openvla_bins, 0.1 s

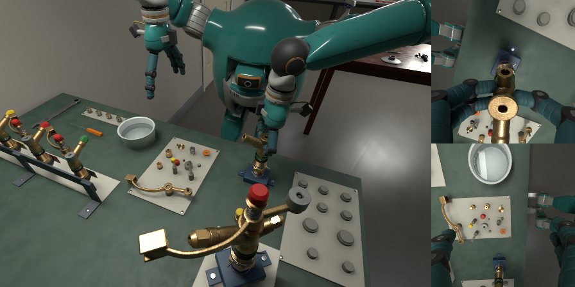R -137 -175 603, -1 72 69, 38 -64 67, 126, tips 0 -75 146, 12 74 147, -12 74 147. L 129 4 577, -4 70 71, -4 71 -70, 19, tips 0 21 129, 12 -15 131, -12 -17 132. Base. Camera 537, 2 -73 -69

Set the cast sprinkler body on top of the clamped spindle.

128 128 128 128 128 128 255 128 128 128 128 128 128 128 128 128 128 127 128 128 128 128 45 128 129 128 128 127 128 128 127 128 128 128 128
